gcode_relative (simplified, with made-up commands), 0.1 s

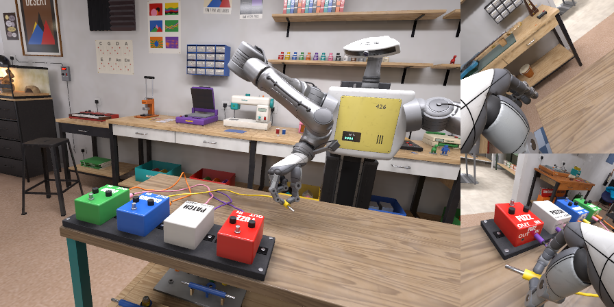R 611 -241 69, 31 11 -94, 56 -82 9, 0, tips 18 40 123, 20 62 124, 7 48 68, -11 47 60. L 559 378 287, 0 0 -100, -100 0 0, 104, tips 9 10 133, 25 -112 135, 6 -113 135, -11 -113 131. Base. Camera 1285 -189 382, -92 -30 -26, -32 95 5

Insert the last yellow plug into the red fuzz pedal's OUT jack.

T1 G91 G1 X3.6 Y-11.3 Z0.9 A-1.1 B-0.3 C-7.0 S0.2
